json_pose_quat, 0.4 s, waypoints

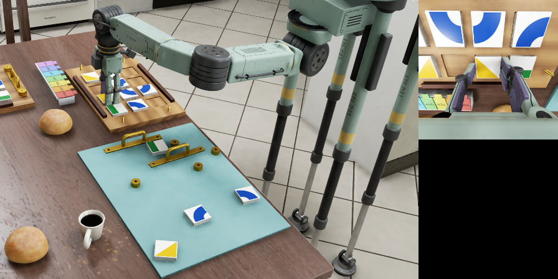R 685 -317 38, 0 0 -100, 5 100 0, 49. Base. Camera 1369 1022 986, -51 -63 -59, -82 57 11
{"arm": {"position": [0.685, -0.317, 0.038], "rotation": [0.001, 0.026, 1.000, 0.002], "gripper": 0.049}, "base": [0.000, 0.000, 0.000]}

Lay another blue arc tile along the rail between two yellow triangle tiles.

{"arm": {"rotation": [0.002, 0.023, 1.000, 0.002], "gripper": 0.064}}
